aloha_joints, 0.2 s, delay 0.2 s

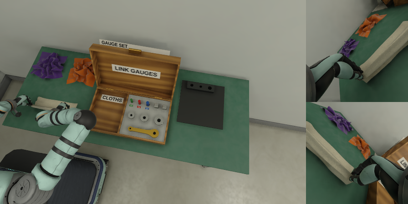R joints 91 43 -102 120 65 -86 138, 434 -69 71, 0 0 -100, 100 0 0, 0, tips 14 31 105, 18 42 105, 3 41 105. L joints 64 62 -77 127 59 -89 115, 435 170 70, 0 0 -100, -100 0 0, 0, tips 10 -33 106, 18 -40 105, 4 -42 106. Torso joints 298. Base. Camera 200 -653 1107, 35 7 -93, 19 -98 0
[1.116, 1.087, -1.350, 2.218, 1.025, -1.545, 2.007, 0.00, 0.010, -0.033, 0.106, 0.018, -0.040, 0.105, 0.004, -0.042, 0.106, 1.589, 0.753, -1.784, 2.098, 1.126, -1.503, 2.406, 0.00, 0.014, 0.031, 0.105, 0.018, 0.042, 0.105, 0.003, 0.041, 0.105, 0.298, 0.000, 0.000, 0.000]

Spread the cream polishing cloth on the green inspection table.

[1.039, 1.080, -1.409, 2.294, 0.911, -1.594, 2.110, 0.00, 0.016, -0.066, 0.091, 0.015, -0.022, 0.095, 0.004, -0.031, 0.100, 1.523, 0.711, -1.827, 2.166, 1.062, -1.604, 2.548, 0.00, 0.016, 0.059, 0.092, 0.016, 0.023, 0.096, 0.004, 0.033, 0.100, 0.298, 0.000, 0.000, 0.000]
